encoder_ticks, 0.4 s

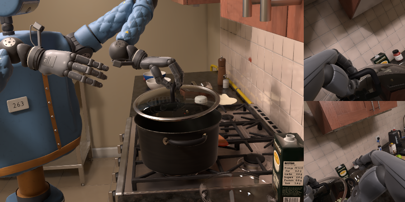R joints 68 19 -52 137 28 -90 116, 419 49 373, 23 83 -51, 97 -19 12, 96, tips 17 -13 122, 29 106 124, 6 107 125, -18 107 121. L joints -39 135 38 137 38 -84 130, 503 292 282, 49 14 -86, -73 -46 -50, 0, tips 17 -44 121, 24 -54 123, 6 -49 122, -13 -50 118. Torso joints 451. Camera 1196 -502 570, -68 67 -30, 72 70 -6
2823,2268,1453,3605,2370,1019,3367,96,17,-13,122,29,106,124,6,107,125,-18,107,121,1601,3585,2477,3604,2477,1089,3523,0,17,-44,121,24,-54,123,6,-49,122,-13,-50,118,451

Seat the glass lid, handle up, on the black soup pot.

2822,2268,1453,3605,2369,1020,3367,96,17,-13,122,29,106,124,6,107,125,-18,107,121,1606,3583,2478,3604,2480,1091,3519,0,22,-71,106,22,-34,113,6,-44,119,-13,-48,117,451
